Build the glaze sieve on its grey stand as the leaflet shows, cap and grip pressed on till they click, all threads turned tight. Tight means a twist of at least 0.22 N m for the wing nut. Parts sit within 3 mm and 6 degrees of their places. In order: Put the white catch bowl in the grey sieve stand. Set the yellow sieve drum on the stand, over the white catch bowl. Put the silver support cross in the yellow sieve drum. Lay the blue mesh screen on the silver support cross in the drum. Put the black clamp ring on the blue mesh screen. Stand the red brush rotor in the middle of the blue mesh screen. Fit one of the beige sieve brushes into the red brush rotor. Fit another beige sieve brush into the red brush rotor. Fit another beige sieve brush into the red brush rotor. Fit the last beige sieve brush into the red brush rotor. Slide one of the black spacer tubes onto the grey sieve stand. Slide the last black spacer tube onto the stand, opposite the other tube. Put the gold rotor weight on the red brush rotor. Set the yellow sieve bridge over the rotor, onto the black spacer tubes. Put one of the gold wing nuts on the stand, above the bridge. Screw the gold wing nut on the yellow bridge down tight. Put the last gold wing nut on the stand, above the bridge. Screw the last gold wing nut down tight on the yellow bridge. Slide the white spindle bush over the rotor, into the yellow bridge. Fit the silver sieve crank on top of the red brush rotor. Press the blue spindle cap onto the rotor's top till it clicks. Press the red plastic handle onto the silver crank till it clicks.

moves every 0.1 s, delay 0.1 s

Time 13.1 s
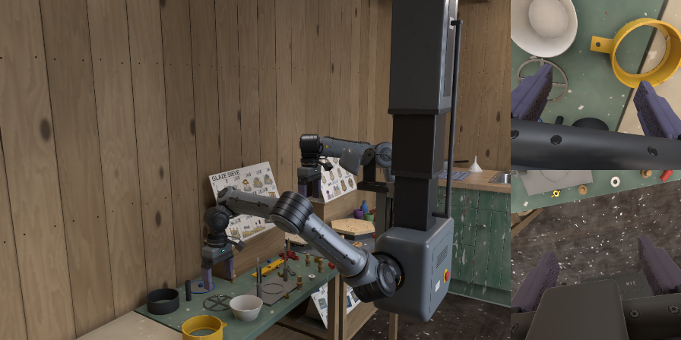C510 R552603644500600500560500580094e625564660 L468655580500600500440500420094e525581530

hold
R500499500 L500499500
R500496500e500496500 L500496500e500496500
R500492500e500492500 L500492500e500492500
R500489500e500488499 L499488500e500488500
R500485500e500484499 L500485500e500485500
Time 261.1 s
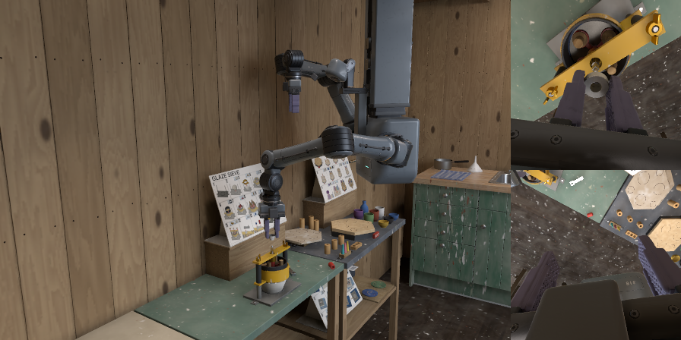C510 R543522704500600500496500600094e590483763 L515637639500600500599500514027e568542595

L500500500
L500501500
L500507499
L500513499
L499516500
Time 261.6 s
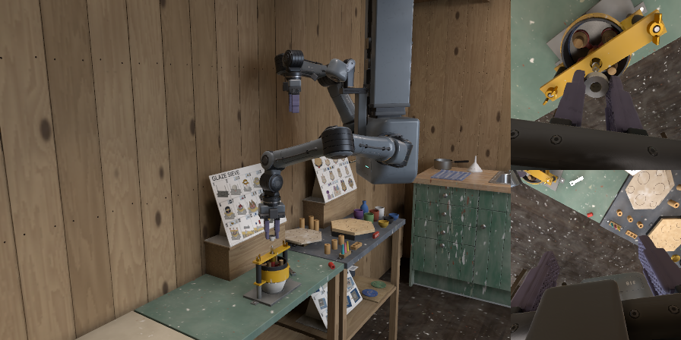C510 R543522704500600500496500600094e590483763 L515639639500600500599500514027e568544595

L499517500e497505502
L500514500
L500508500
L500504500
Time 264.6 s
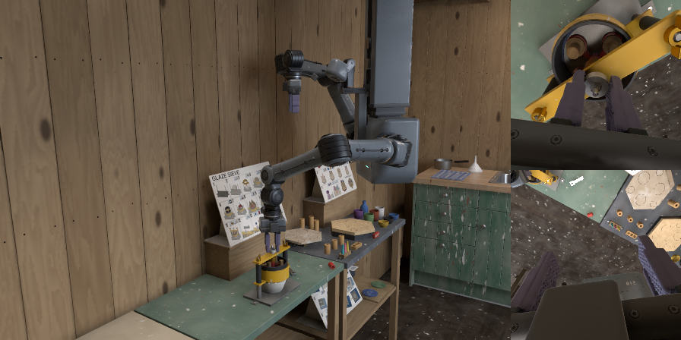C510 R543522704500600500496500600094e590482763 L515651639499600499599501514027e565548597

L499500501
L498500501
L498500500
L499500500
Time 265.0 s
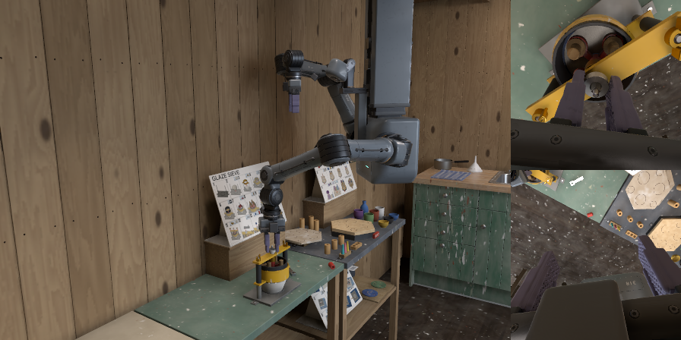C510 R543522704500600500496500600094e590482763 L515651639500600499599500514027e565548597

L500500499
hold
hold
hold
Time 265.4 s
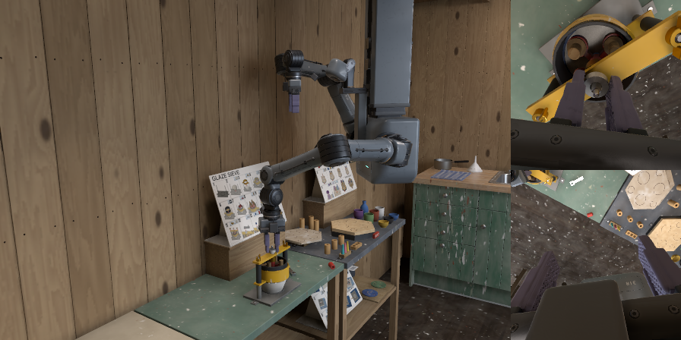C510 R543522704500600500496500600094e590482763 L515651639499600500599501514027e565549597

L500501500
L500502500
hold
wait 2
L499502500
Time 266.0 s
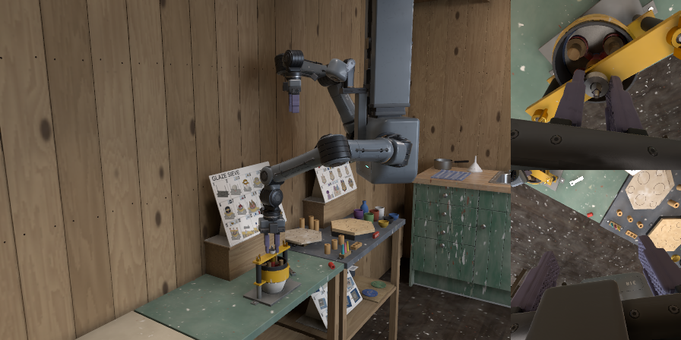C510 R543522704500600500496500600094e590482763 L515652639499600500599501514027e565549597

L499504500
hold
hold
L500501500500500500510
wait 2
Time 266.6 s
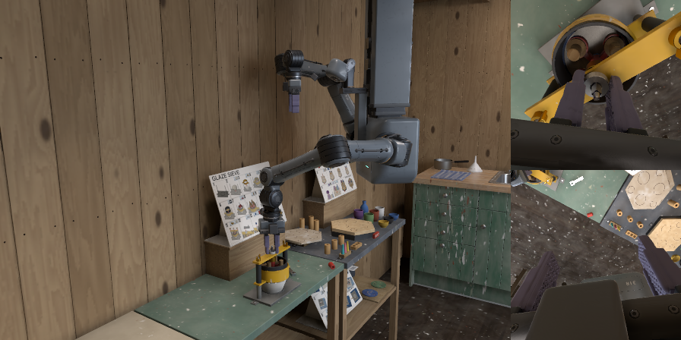C510 R543522704500600500496500600094e590482763 L515653639500600499599500514027e565549597

hold
hold
hold
L500489500
L500478501500499500500
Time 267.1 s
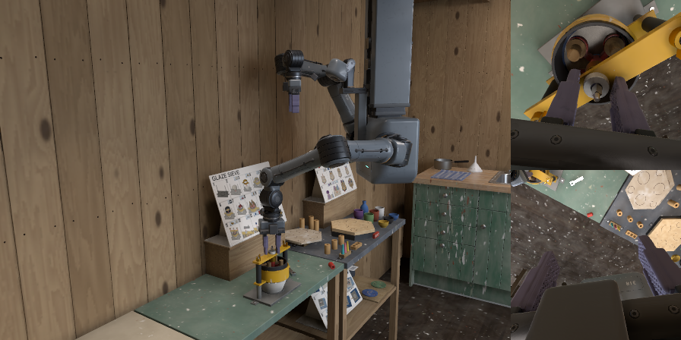C510 R543522704500600500496500600094e590482763 L515653639500600499599500514037e565549597

L501472503500493500500
L504472505500486500500
L504482507500483500500
L504494507500482500500
